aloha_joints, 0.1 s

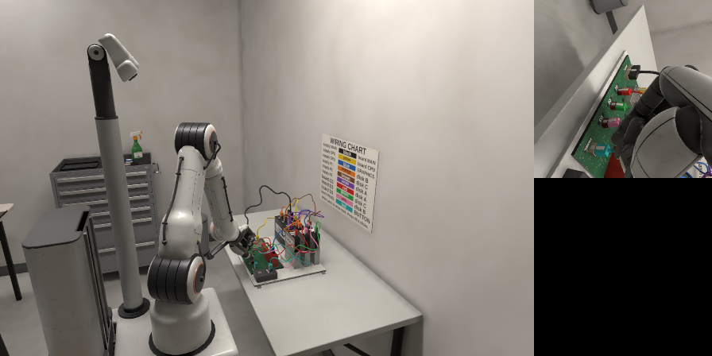R joints -59 24 132 23 -31 -52, 402 460 72, 61 -1 -79, 2 100 0, 0, tips 30 62 114, 25 68 177, 9 62 106, -14 57 94, -32 55 85. Torso joints 535. Base. Camera 17 -750 814, 34 89 -29, 93 -36 -1
[-1.024, 0.423, 2.299, 0.399, -0.549, -0.900, 0.00, 0.030, 0.062, 0.114, 0.025, 0.068, 0.177, 0.009, 0.062, 0.106, -0.014, 0.057, 0.094, -0.032, 0.055, 0.085, 0.535, 0.000, 0.000, 0.000]

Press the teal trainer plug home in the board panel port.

[-1.016, 0.444, 2.295, 0.381, -0.568, -0.880, 0.00, 0.031, 0.063, 0.114, 0.025, 0.068, 0.177, 0.009, 0.062, 0.106, -0.014, 0.057, 0.095, -0.032, 0.056, 0.085, 0.535, 0.000, 0.000, 0.000]
